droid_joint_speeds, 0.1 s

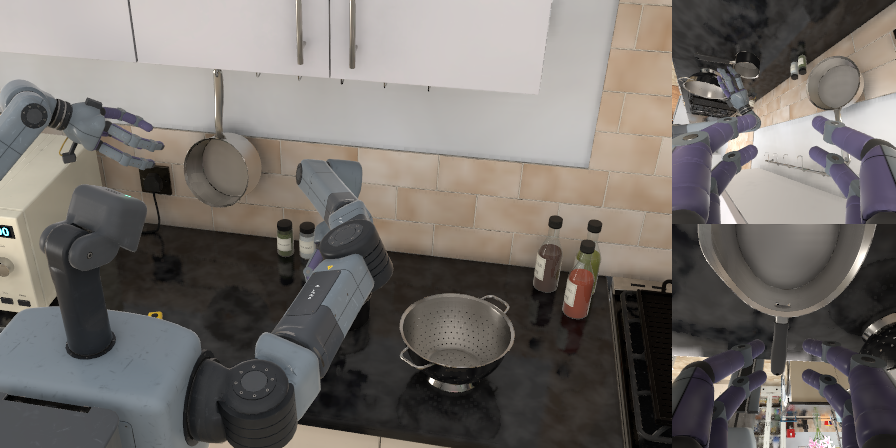R joints 98 18 -114 49 124 -112 112, 673 -222 128, -57 -5 -82, 11 -99 -1, 47, tips 22 -33 176, 22 33 176, -22 33 176, -22 -33 176. L joints 63 58 -29 109 97 -72 -100, 710 196 445, 51 -68 -53, 80 59 1, 69, tips 22 44 176, 22 -44 176, -22 -45 176, -22 44 176. Torso joints 693. Camera -757 -524 1274, 82 17 -55, 20 -98 0

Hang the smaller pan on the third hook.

[-0.15, -0.18, 0.05, -0.41, 0.05, -0.18, 0.09, 0.68, 0.000, 0.000, 0.000, 0.000, 0.000, 0.000, 0.000, 0.000, 0.000, 0.000, 0.000, 0.000, 0.00, -0.01, 0.00, -0.01, -0.01, -0.01, -0.01, 0.54, 0.000, 0.000, 0.000, 0.000, 0.000, 0.000, 0.000, 0.000, 0.000, 0.000, 0.000, 0.000, 0.000]
